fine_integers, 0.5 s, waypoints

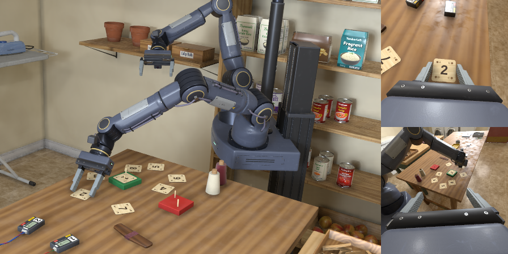R 431 -24 288, 6 89 -46, 99 -9 -5, 110. L 656 491 16, 33 62 -71, 89 -46 0, 61. Camera 469 1885 738, -10 -94 -33, -99 8 7
43070,-2414,28751,-16459,-14566,-9547,11000,65555,49083,1556,-22172,-13405,-9100,6065

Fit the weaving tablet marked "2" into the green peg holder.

43140,-2352,28735,-16457,-14570,-9555,11000,65358,48883,2566,-22397,-13149,-9193,5697
